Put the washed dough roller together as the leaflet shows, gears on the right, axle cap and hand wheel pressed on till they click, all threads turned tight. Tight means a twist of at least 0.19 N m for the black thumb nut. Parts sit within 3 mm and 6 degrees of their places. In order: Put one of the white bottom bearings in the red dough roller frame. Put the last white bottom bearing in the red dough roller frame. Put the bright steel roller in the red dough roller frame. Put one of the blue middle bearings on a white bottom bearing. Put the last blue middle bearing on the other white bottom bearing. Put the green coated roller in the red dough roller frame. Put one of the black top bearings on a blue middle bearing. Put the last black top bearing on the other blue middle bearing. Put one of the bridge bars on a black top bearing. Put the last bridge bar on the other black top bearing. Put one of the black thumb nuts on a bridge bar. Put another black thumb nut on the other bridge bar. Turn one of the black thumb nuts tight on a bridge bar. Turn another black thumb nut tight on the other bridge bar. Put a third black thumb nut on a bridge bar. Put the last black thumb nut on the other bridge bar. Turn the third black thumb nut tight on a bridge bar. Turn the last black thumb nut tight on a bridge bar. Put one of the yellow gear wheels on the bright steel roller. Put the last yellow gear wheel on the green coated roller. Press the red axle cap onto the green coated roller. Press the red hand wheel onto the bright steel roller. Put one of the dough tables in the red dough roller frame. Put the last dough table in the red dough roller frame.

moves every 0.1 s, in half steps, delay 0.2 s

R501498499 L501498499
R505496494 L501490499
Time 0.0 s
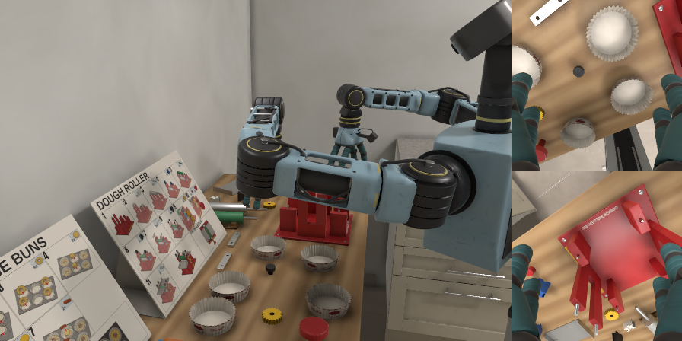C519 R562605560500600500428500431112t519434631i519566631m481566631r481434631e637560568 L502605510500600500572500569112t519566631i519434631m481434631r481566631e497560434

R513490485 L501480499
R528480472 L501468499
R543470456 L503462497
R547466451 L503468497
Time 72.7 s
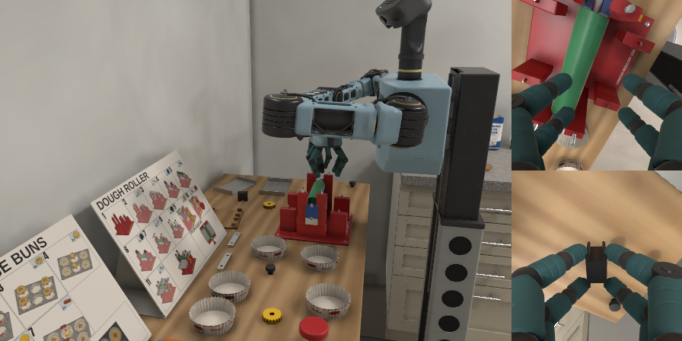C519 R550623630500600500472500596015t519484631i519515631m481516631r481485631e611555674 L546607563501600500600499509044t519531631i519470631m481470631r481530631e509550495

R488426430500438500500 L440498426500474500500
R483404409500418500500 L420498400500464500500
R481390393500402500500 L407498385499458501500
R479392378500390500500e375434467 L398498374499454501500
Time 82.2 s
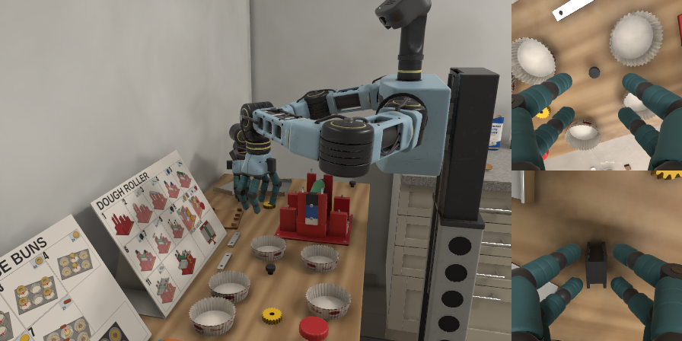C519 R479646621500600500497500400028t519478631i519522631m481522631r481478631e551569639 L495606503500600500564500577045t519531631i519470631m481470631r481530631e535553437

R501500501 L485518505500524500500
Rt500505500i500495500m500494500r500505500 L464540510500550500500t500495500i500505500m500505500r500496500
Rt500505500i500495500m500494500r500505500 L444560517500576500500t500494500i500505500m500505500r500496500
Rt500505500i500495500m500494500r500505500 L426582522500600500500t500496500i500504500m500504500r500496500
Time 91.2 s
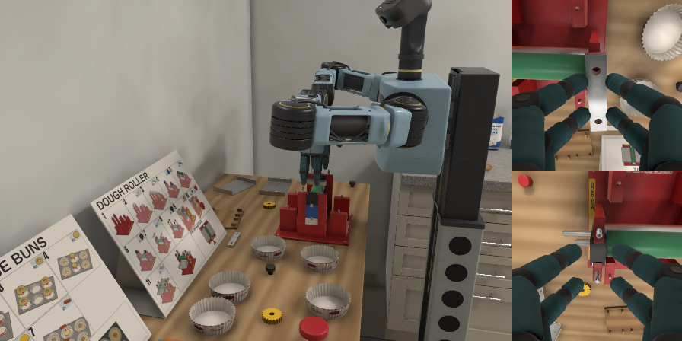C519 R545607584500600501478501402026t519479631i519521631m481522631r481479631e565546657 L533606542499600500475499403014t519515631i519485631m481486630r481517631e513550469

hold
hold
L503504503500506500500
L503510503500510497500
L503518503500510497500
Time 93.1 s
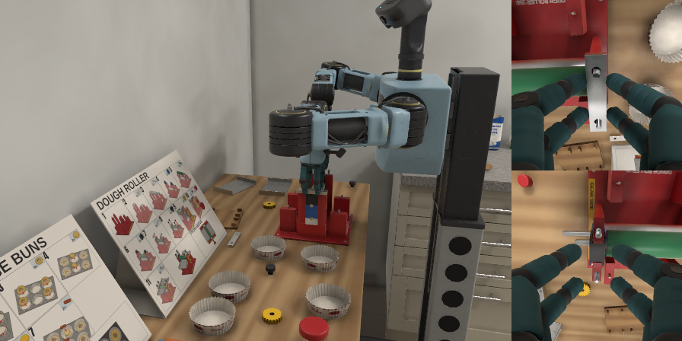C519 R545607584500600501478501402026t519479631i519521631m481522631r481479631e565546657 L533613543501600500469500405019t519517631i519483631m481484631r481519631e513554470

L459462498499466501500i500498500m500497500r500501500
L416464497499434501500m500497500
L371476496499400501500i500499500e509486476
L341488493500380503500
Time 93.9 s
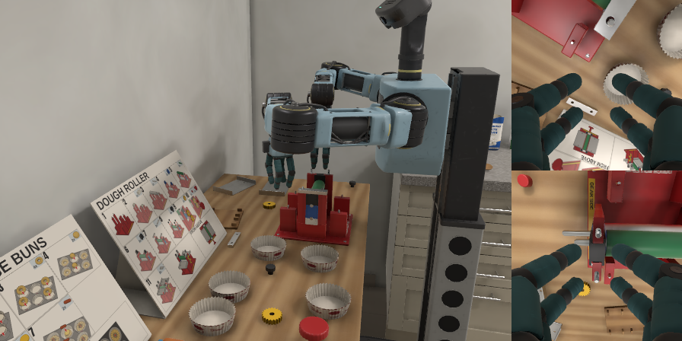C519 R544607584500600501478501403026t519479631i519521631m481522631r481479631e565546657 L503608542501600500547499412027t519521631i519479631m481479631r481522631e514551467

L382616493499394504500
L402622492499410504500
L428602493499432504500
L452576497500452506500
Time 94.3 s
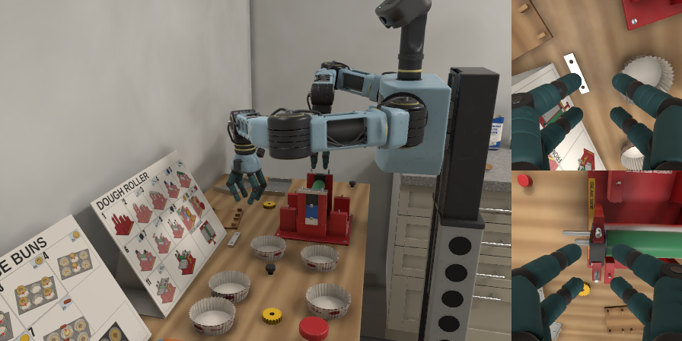C519 R544607584500600501478501403026t519479631i519521631m481522631r481479631e565546657 L482623541502600500589498455027t519521631i519479631m481478631r481522631e512557472

L474544498
L489522498502486504500
hold
L500502500
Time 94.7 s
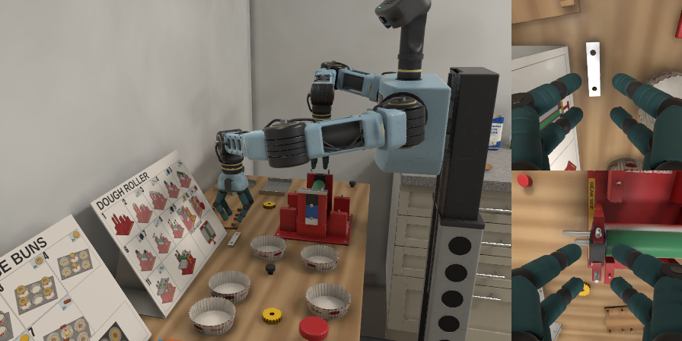C519 R544607584500600501478501403026t519479631i519521631m481522631r481479631e565546657 L476632541501600500597499474027t519521631i519479631m481478631r481522631e511562475

hold
hold
L503510500
L503526500
L500550500
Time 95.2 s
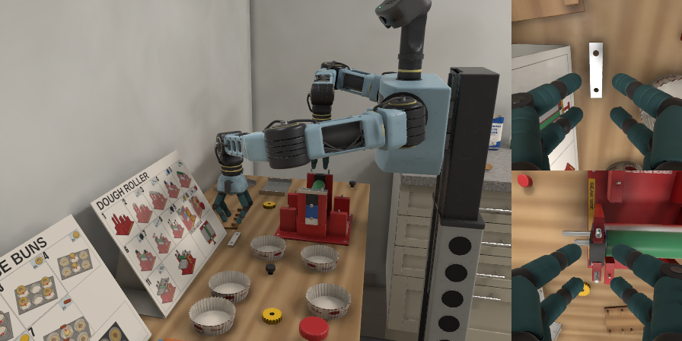C519 R544607584500600501478501403026t519479631i519521631m481522631r481479631e565546657 L476633541500600500597500475027t519521631i519479631m481478631r481522631e511562475

L500568500499498501500
L500574500
L501568499
L501556499e499522518
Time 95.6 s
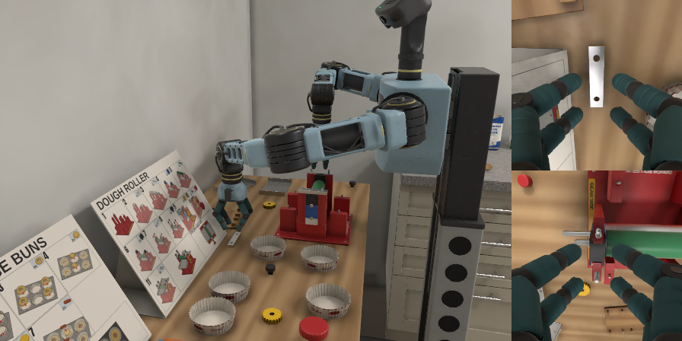C519 R544607584500600501478501403026t519479631i519521631m481522631r481479631e565546657 L475642541500600500597500476027t519521631i519479631m481478631r481522631e512566477

L503544500
L503528500
hold
hold
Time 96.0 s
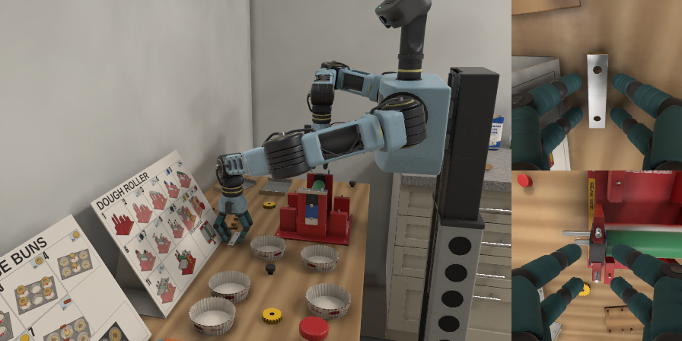C519 R544607584500600501478501403026t519479631i519521631m481522631r481479631e565546657 L475650541500600499597500476027t519521631i519479631m481478631r481522631e512569479

R501500499
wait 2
R500486500 L501506499t500496500i500504500m500504500r500496500
R500474500
R500464500 L501508499r500495500
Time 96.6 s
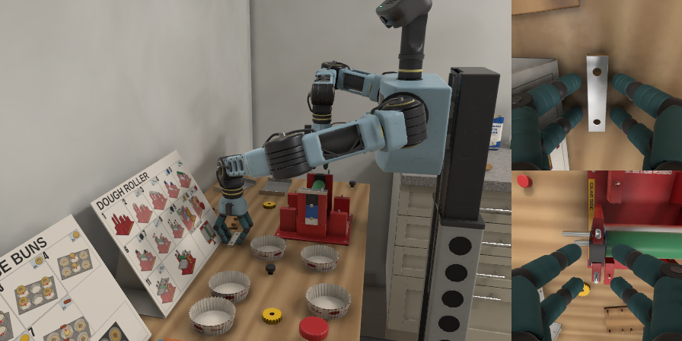C519 R545607584500600501478501403026t519479631i519521631m481522631r481479631e565545657 L475650541500600500597500476027t519521631i519478631m481479631r481521631e512569479

R500464500 Lt500495500i500504500m500504500r500495500
R500474500 Li500504500
R500484500 Lt500495500i500504500m500504500r500495500
Lt500495500i500505500m500504500r500495500
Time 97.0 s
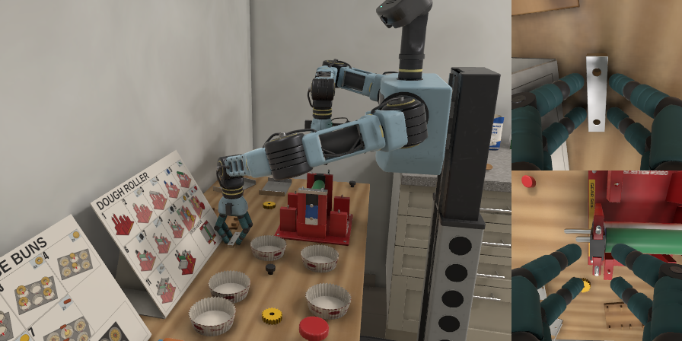C519 R545602584500600501478501402026t519479631i519521631m481522631r481479631e565543657 L475650541500600500597500476020t519517631i519482631m481483631r481517631e512569479

Lt500495500m500499500r500499500
Lt500498499i500503499m500503499r500496499
Lt500496498i500507497m500507497r500492497
Lr500493497
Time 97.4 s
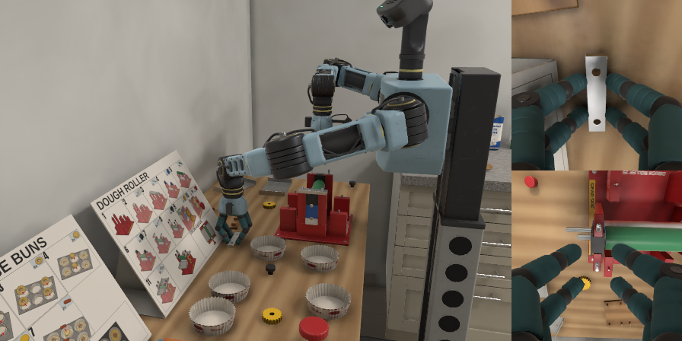C519 R545600584500600501478501403026t519479631i519521631m481522631r481479631e566543657 L476650541500600500597500476016t519515632i519484631m481484631r481516631e512569479

L501506499i500506498m500506498
L501496499
L501480499
L503452494
L507420490
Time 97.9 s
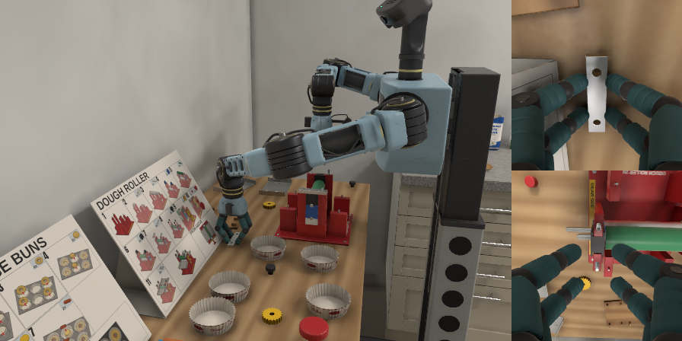C519 R544600584500600501478501403026t519479631i519521631m481522631r481479631e566543657 L475650541500600500597500476014t519515631i519485631m481485630r481515631e512569479

L514388470
L522368449e511440434
L527354432e522432417
L529350424e527436417
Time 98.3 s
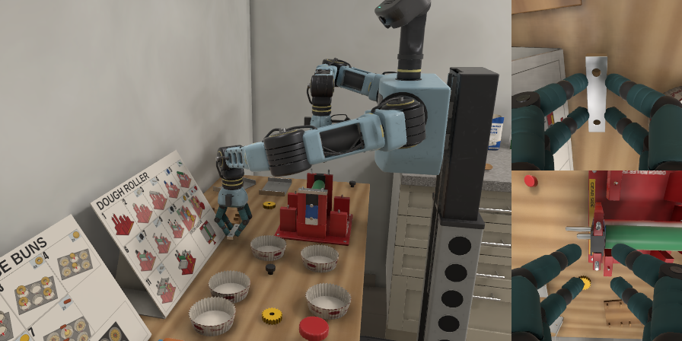C519 R544600584500600501478501402026t519479631i519521631m481522631r481479631e566543657 L476638539499600500597501476014t519515631i519484631m481485630r481515631e512563472

Re500502500 L531356425e532442424
L529368429
L523396445
L518426460
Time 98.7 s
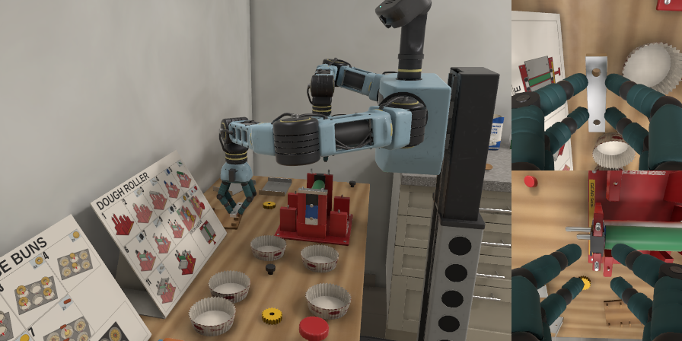C519 R544600584500600501478501402026t519479631i519521631m481522631r481479631e566543657 L480615527498600500597502476014t519515631i519484631m481485631r481515631e518553458

L510456477
hold
hold
hold
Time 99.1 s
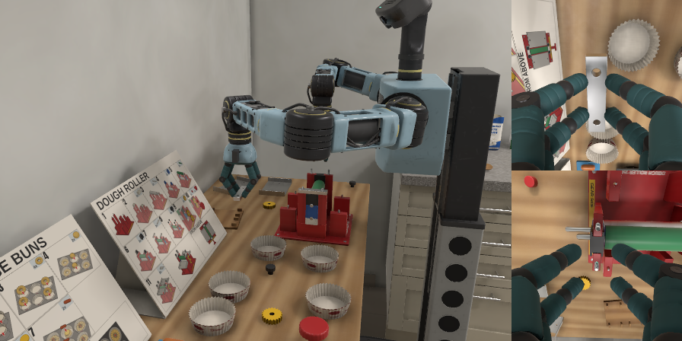C519 R544600584500600501478501403026t519479631i519521631m481522631r481479631e566543657 L483604521499600500597501476014t519515631i519484631m481485631r481515631e520550454

hold
hold
B497499493
B492498480
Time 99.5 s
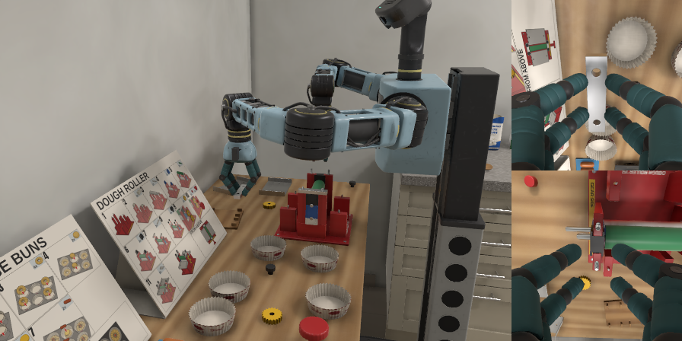C519 R544600584500600501478501402026t519479631i519521631m481522631r481479631e566543657 L483603521500600500597500476014t519515631i519484631m481485631r481515631e520550454

B487497465
B482496452
B477494441
B473493432
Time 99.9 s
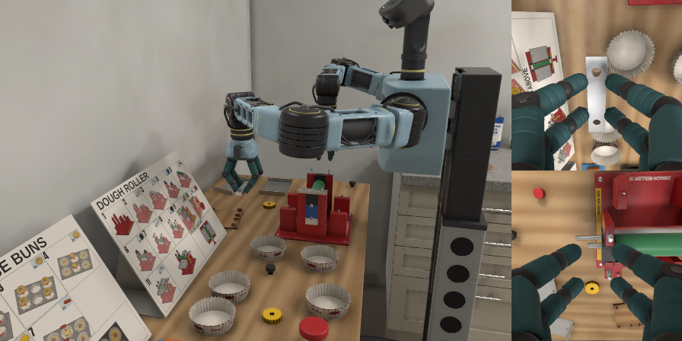C519 R553600590500600501469501405026t519479631i519521631m481522631r481479631e581543660 L486604532500600500595500467014t519515631i519484631m481485631r481515631e518550462

B471493426
B471494423
B471494423
B472494427
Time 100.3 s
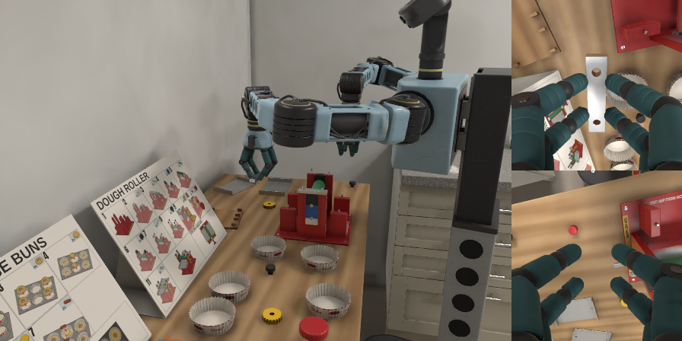C519 R576600600500600501450501413026t519479631i519521631m481522631r481479631e617543663 L499603557499600500586500449014t519515631i519484631m481485631r481515631e515550482

B474494434
B478495444
B483496455
B488497468
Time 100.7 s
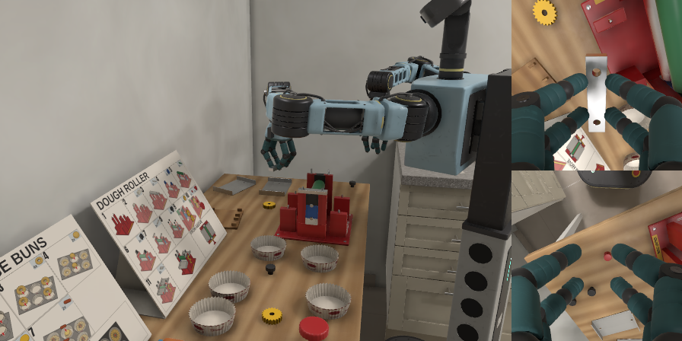C519 R599600604500600501434501424026t519479631i519521631m481522631r481479631e651543659 L514603578499600500574500433014t519515631i519484631m481485631r481515631e516550501

B494498483
B500500489
B505503479
B508506462
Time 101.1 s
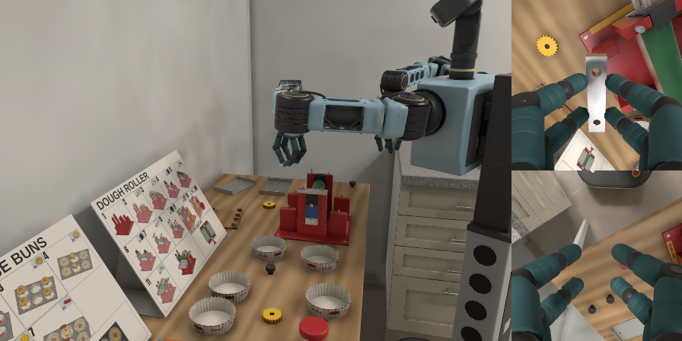C519 R606600605500600501430501429026t519479631i519521631m481522631r481479631e662543656 L520603584499600500570500428014t519515631i519484631m481485631r481515631e516550508

B509507453
B509506457
B506504473
hold
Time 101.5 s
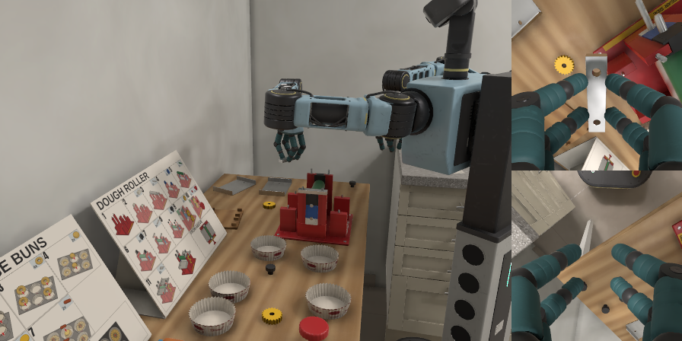C519 R609600610500600501422501438026t519479631i519521631m481522631r481479631e672543653 L522604599500600500561500421014t519515631i519484631m481485631r481515631e510550523

hold
hold
hold
hold
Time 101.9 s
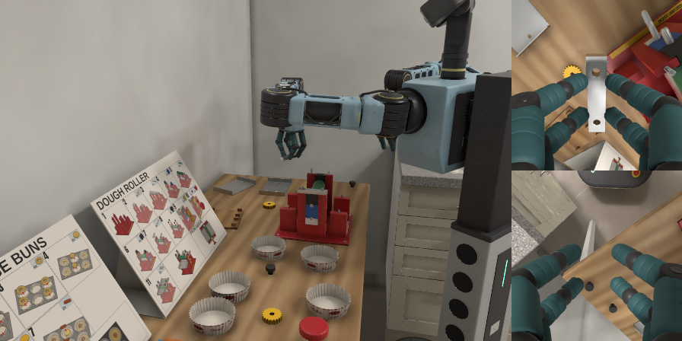C519 R610600610500600501421501439026t519479631i519521631m481522631r481479631e673543653 L522603600499600500559500420014t519515631i519484631m481485631r481515631e509550525

R495508512500504500500t500496500i500504500m500504500r500496500 L510500495500508500500
R487518526500512500500 L519498485500520500500
R473538554500524500500 L538498470500544500500
R460558582500536500500 L558498458500566500500
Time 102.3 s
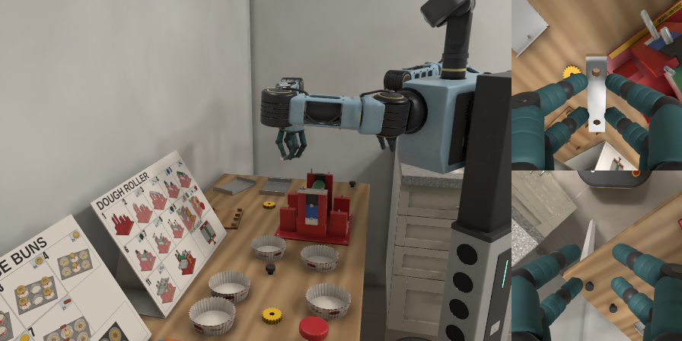C519 R609601612501600501420501440032t519476631i519524631m481524631r481476631e673544653 L523604600499600500557500418014t519515631i519484631m481485631r481515631e509550525

R447578609500546500500 L578498444499588499500
R439590626501554501500 L591498436499602499500
R434596635501558501500e473544503 L590502434499604499500
R432598636503558503500e462542500 L584508438499596499500
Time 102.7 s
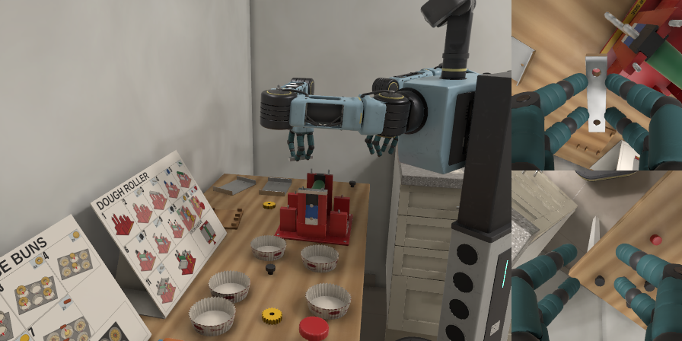C519 R602612626501600499409501459034t519475631i519525631m481525631r481475631e672550654 L533603593499600500519501402014t519515631i519484631m481485631r481515631e508551520

R435594630503556503500e455538496 L560518455499568499500
R440586622503552503500 L537524471497542497500e500504494
R453568598503542503500 L518520486
R466546569503530503500 L508512494
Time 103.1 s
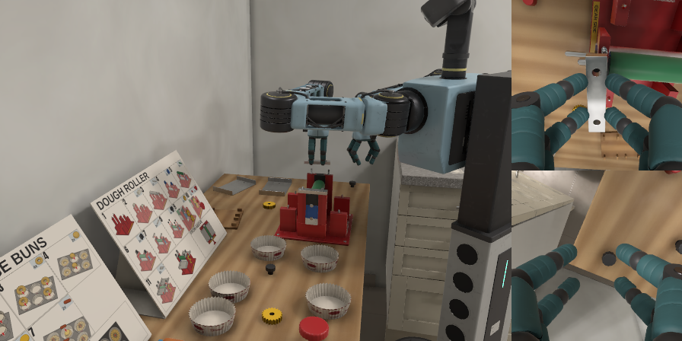C519 R591627647502600499401501489034t519475631i519525631m481525631r481475631e665556654 L544606585499600500477500403014t519515631i519484631m481485631r481515631e508552517

R482526540
R492512517
hold
hold
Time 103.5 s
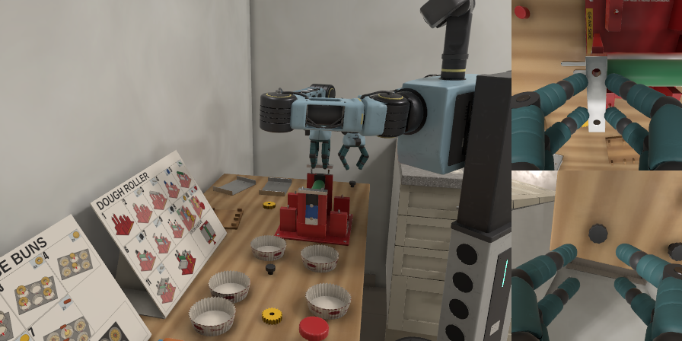C519 R587633656501600499400501502034t519475631i519525631m481525631r481475631e661559653 L545607584500600499474500404014t519515631i519484631m481485631r481515631e508552517

hold
R501508499 L503506500501502501500
R501520499501500501500 L504512498
R501540499 L504518498
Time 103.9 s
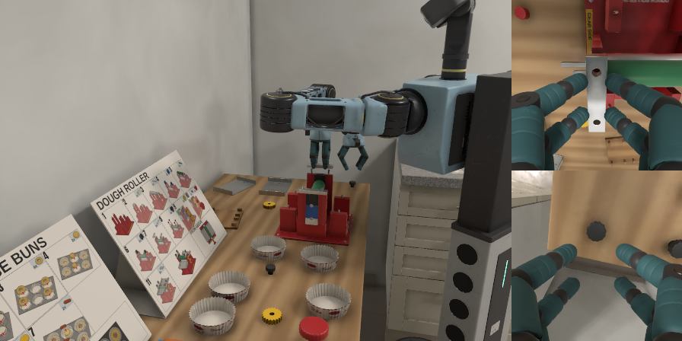C519 R587633656500600500400500502034t519475631i519525631m481525631r481475631e661559653 L545607584500600500474500404014t519515631i519484631m481485631r481515631e508552517

R501556499 L503522497
R501562499 L501524499
R501560499 L501524499
R501550499 L501516499
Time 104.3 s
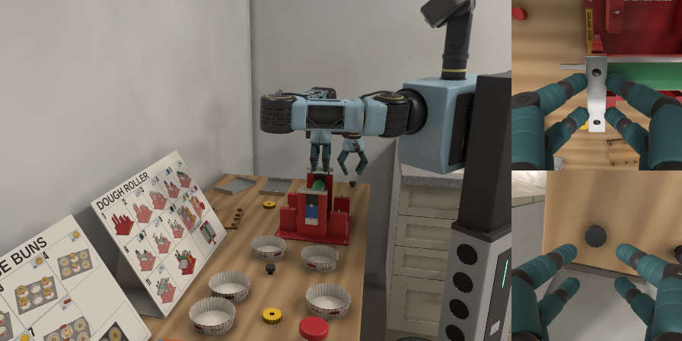C519 R587641656500600500400500502034t519475631i519525631m481525631r481475631e660563652 L545611584500600500473500404014t519515631i519484631m481485631r481515631e508553517

R501540499
R503524497500500503500
L501500499
R503504500 Lt500497499i500506498m500506498r500495499
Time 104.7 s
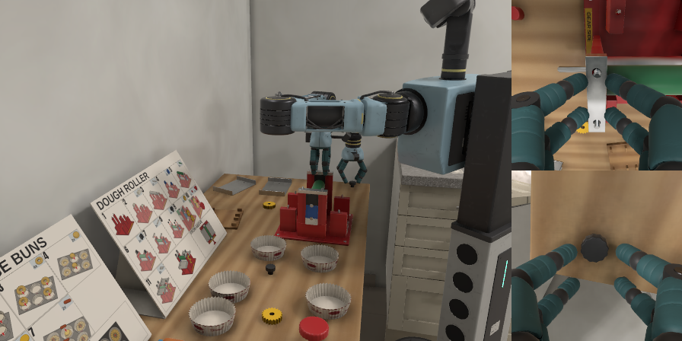C519 R586648656500600500400500502034t519475631i519525631m481525631r481475631e659567652 L545613584500600500473500404014t519515631i519484631m481485631r481515631e508554517

hold
hold
hold
Rt500505500i500495500m500494500r500505500 L501500499i500505499m500505499r500496499
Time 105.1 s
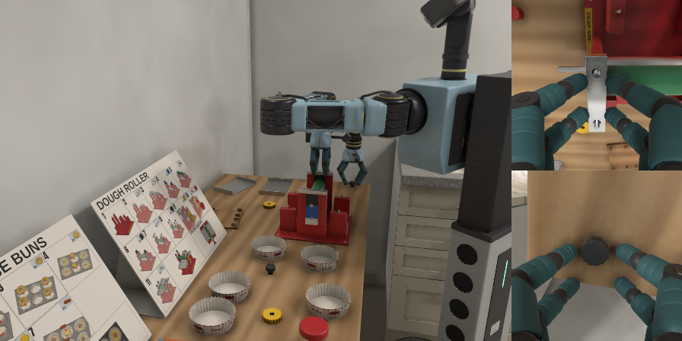C519 R586648656499600500400499502034t519475631i519525631m481525631r481475631e659567652 L545613584500600500473500404014t519515631i519484631m481485630r481516631e508554517

R504500498 Lt500499500i500502500m500502500r500499500
Rt500505500i500495500m500494500r500505500 L503502500t500501500i500499500m500499500r500501500
Rt500505500i500495500m500494500r500505500 L503500500t500503500i500497500m500497500r500503500
Rt500501500i500499500m500498500r500501500 L503488500t500505500i500495500m500495500r500505500
R501500499t500504499i500494498m500494498r500506498 L503470503t500509500i500492500m500491500r500509500
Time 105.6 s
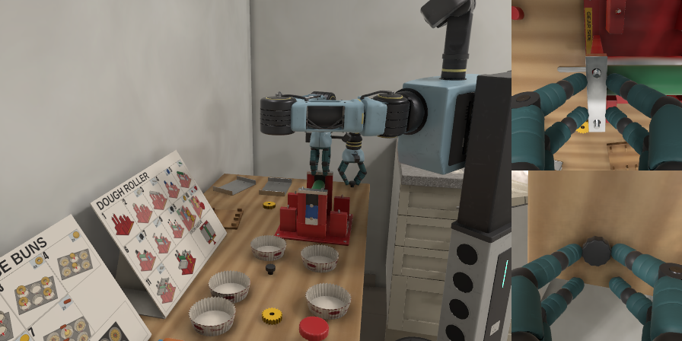C519 R587648656499600500400499502023t519481631i519520631m481519631r481480631e659567652 L545613584500600500473500404017t519517631i519483631m481484631r481517631e508554517

Ri500493498m500494498r500506498 L505452527501496501500t500507500m500493500r500507500
R501498499t500505499i500493498m500493498r500507498 L510440558500492500500r500504500
R501490499 L514442600500488500500
R503480500i500493498 L519448631500484500500m500499500
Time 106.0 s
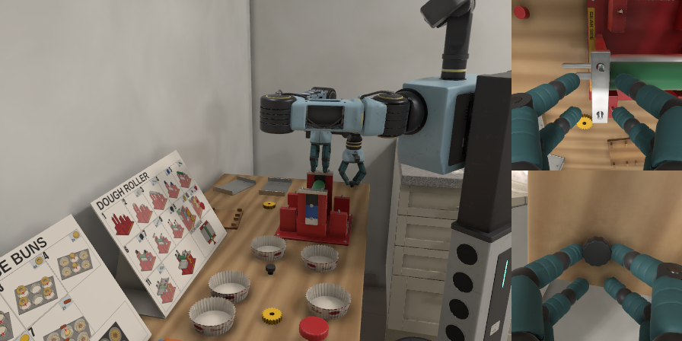C519 R587648656499600500400499502021t519482631i519519631m481513630r481486630e659567652 L545607587499600500474500403033t519525631i519476631m481476631r481525631e508552521

R503464500e502478504 L521468652500482500500e538478646
R503452500 L524488660503480500500
R501448499 L524526652503480500500
R503456497 L522562639504482501500
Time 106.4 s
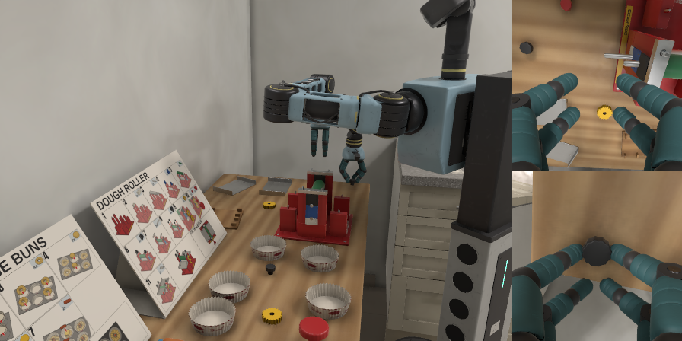C519 R587644656499600500400499502021t519482631i519519631m481510629r481488629e660565652 L548601609500600499483499401034t519525631i519475631m481475631r481525631e513549542

R503470497 L518600617504484501500
R501484499 L513624599504486501500
L511632577504488501500
L509624565504490501500e552558556
